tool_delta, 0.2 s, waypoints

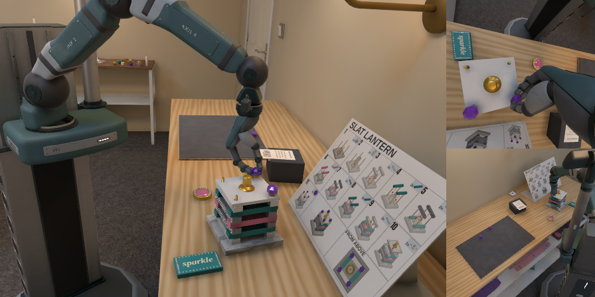R 97 387 799, 52 80 -31, -69 60 41, 16, tips 15 32 124, 21 62 125, 4 63 125. Base. Camera 545, 2 39 92, 100 -5 0

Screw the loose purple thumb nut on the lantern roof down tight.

R498500503500517522484t501507498i500496499m500498499
